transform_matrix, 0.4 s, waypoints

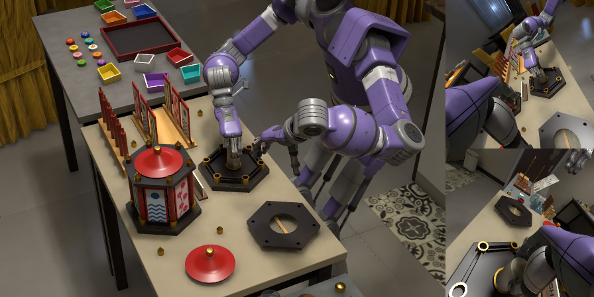R 412 67 47, 0 0 -100, 17 99 0, 32, tips 15 22 124, 23 69 126, 5 69 125, -10 43 56. L 415 364 223, 1 0 -100, -36 93 0, 96, tips 15 12 123, 21 -106 124, 4 -106 125, -13 -107 122. Base. Camera 1036 1502 1270, -30 -73 -61, -92 39 -2
right matrix: -0.986 0.168 0.003 0.412 0.168 0.986 0.004 0.067 -0.003 0.005 -1.000 0.047; gripper: 0.032; thumb: 0.015 0.022 0.124; index: 0.023 0.069 0.126; middle: 0.005 0.069 0.125; ring: -0.010 0.043 0.056
left matrix: -0.935 -0.356 0.006 0.415 -0.356 0.935 0.000 0.364 -0.006 -0.003 -1.000 0.223; gripper: 0.096; thumb: 0.015 0.012 0.123; index: 0.021 -0.106 0.124; middle: 0.004 -0.106 0.125; ring: -0.013 -0.107 0.122
base: 0.000 0.000 0.000

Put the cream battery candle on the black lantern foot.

right matrix: -0.986 0.169 0.003 0.411 0.169 0.986 0.004 0.067 -0.002 0.005 -1.000 0.042; gripper: 0.018; thumb: 0.015 0.028 0.123; index: 0.023 0.066 0.124; middle: 0.005 0.066 0.124
